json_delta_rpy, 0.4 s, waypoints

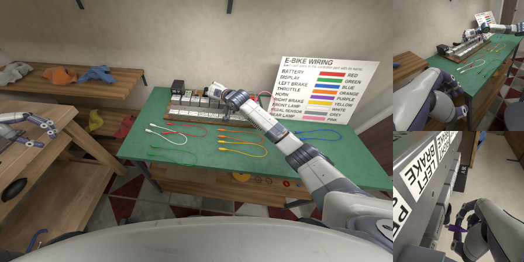R 747 -138 86, 85 -20 -50, 31 94 15, 1, tips 17 34 107, 23 55 108, 7 45 63, -10 44 56, -22 42 51. L 390 479 183, -25 -49 -84, -75 64 -15, 24, tips 15 -28 124, 21 -66 125, 4 -66 125, -12 -67 122, -27 -69 109. Base. Camera 125 -4 538, 61 -3 -79, -5 -100 0

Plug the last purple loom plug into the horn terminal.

{"right": {"position": {"x": -0.8, "y": -3.9, "z": -4.6}, "rotation": {"roll": 5.9, "pitch": -2.3, "yaw": -0.1}, "grip": 0.00, "thumb": {"thumb_x": 2.6, "thumb_y": 10.2, "thumb_z": -5.9}, "index": {"index_x": -1.8, "index_y": -9.9, "index_z": -6.2}, "middle": {"middle_x": 0.0, "middle_y": 0.0, "middle_z": 0.1}, "ring": {"ring_x": -0.5, "ring_y": -0.3, "ring_z": -0.9}, "little": {"little_x": 0.8, "little_y": -0.9, "little_z": 0.8}}, "left": {"position": {"x": 0.0, "y": -0.1, "z": 0.1}, "grip": 0.24, "thumb": {"thumb_x": 0.1, "thumb_y": 0.0, "thumb_z": 0.0}, "index": {"index_x": 0.0, "index_y": -0.2, "index_z": -0.7}, "middle": {"middle_x": 0.0, "middle_y": 0.7, "middle_z": 0.5}, "ring": {"ring_x": 0.0, "ring_y": 0.1, "ring_z": 0.0}, "little": {"little_x": 0.1, "little_y": 0.1, "little_z": 0.0}}, "base": {"forward": 0.0, "left": 0.1, "turn_left": 0.0}}
